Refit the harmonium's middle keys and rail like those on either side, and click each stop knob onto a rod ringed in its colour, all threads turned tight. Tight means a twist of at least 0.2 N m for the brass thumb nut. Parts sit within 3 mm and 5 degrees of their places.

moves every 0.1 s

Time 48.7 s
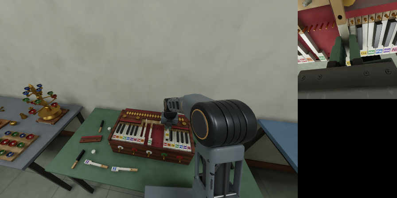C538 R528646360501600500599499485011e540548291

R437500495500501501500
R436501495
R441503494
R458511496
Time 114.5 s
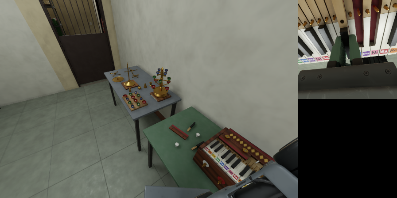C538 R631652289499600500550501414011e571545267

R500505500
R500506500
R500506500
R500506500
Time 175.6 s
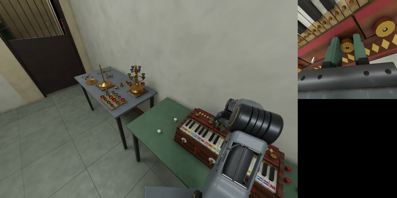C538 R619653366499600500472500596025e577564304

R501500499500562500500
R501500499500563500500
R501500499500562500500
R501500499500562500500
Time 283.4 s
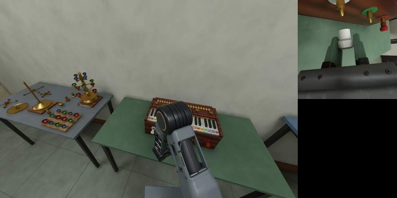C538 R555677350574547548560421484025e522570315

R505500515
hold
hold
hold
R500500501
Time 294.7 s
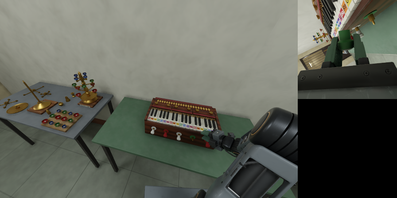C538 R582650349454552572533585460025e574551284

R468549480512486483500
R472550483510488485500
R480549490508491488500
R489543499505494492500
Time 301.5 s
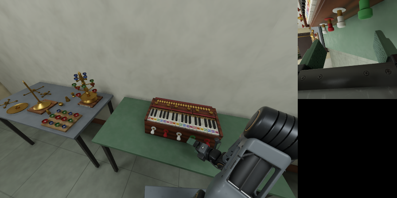C538 R569665342453551572559579483094e579557292

done
